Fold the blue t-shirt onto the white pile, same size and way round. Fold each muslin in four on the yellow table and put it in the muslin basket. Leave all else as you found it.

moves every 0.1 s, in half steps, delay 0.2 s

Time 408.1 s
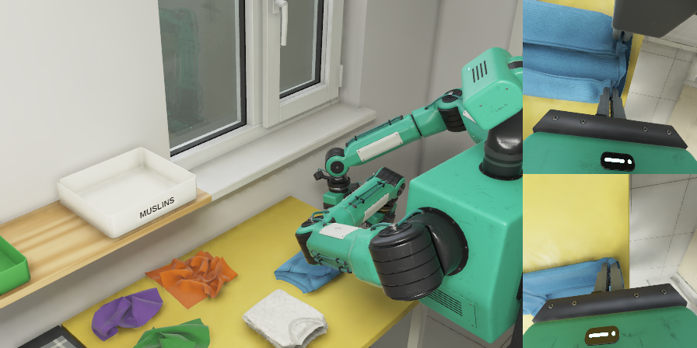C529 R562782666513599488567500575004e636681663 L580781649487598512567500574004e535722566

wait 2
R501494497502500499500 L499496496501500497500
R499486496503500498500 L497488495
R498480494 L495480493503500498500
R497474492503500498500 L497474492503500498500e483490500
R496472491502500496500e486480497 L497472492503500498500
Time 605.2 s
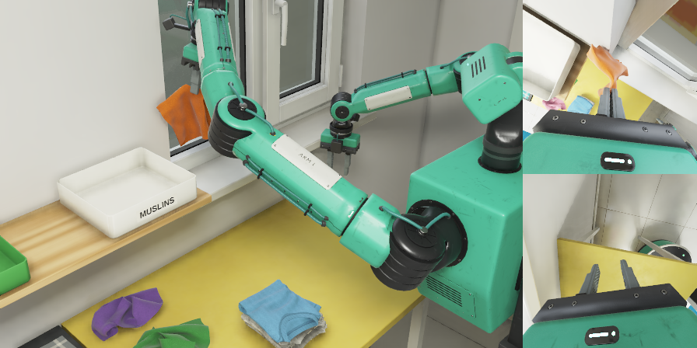C529 R558745688500600500592500461039e645658671 L458653627481598508540501591003e489635539

L488494496
hold
hold
hold
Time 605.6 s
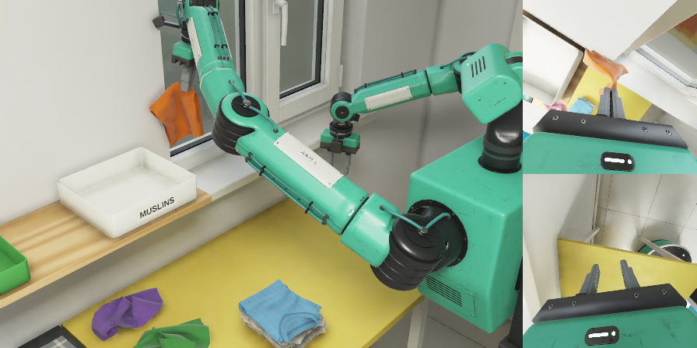C529 R558745688500600500592500461039e645658671 L453651627481598508539500592003e490635541

hold
hold
hold
hold
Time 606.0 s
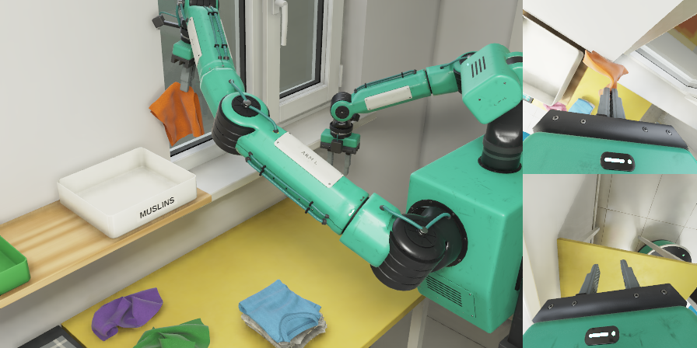C529 R558745688500600500592500461039e645658671 L453651627480598508539500592003e490635541

hold
hold
hold
L502500489
